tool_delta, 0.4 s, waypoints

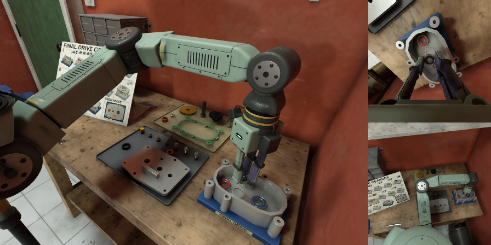R 153 334 307, 0 100 -1, 91 0 42, 24. Base. Camera 432, 2 54 84, 100 -4 0

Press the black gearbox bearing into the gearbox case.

R501501532500500500491 B500500500
